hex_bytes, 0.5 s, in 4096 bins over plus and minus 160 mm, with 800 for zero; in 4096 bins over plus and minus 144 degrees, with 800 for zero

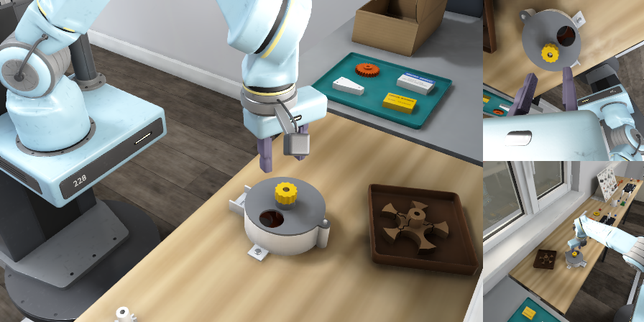R 37 388 470, 4 100 -6, -87 1 -49, 43. Camera 518, 0 64 77, 100 0 0

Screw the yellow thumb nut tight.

6EF8A560E81A8BD774518
